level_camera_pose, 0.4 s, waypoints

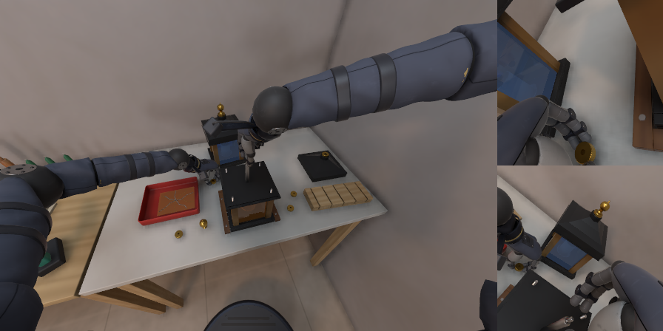R -3 322 356, -1 100 2, -27 -2 96, 27, tips 15 26 125, 23 67 126, 6 68 125, -10 41 65, -21 39 59. L -158 575 484, 0 100 0, -63 0 -78, 19, tips 15 -28 124, 24 -63 125, 6 -63 125, -10 -41 61, -21 -40 55. Base. Head 0 45. Camera 590, 0 70 71, 100 0 0
R499580339499600502473498596027t500500500i500500500m500500500r500500500l500500500 L461644371500600500437500422019t500500500i500500500m500500500r500500500l500500500 B500500500 E500500

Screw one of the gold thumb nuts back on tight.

R500573339499600502472498596033t500495500i500505500m500505500 L461638371500600500437500423005t501494499i500503499m500504499r500499498l501500499 E502503
